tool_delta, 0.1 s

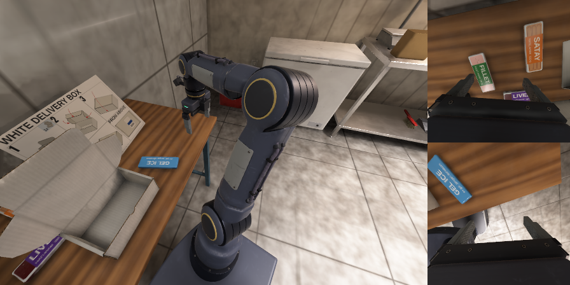R -61 413 483, 0 100 0, 54 0 84, 110. L -680 450 59, 0 100 0, 54 0 84, 110. Base. Head -57 48. Camera 581, 0 74 67, 100 0 0

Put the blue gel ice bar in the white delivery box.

R500499499500500500500 L500499500500500500500 B511476473
